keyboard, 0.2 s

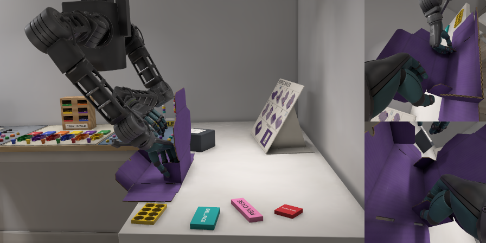R -62 390 1300, 33 94 -1, 49 -16 86, 0, tips 12 34 122, 21 47 124, 4 46 123, -12 45 121. L -106 300 1512, 60 80 -6, -40 36 84, 43, tips 15 -18 125, 21 -76 125, 4 -76 125, -13 -77 122. Base. Camera 422, -1 17 99, 100 5 0

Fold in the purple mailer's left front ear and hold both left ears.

R> d1 r4 w2 L> a1 f2 w2 i5 e5 l4
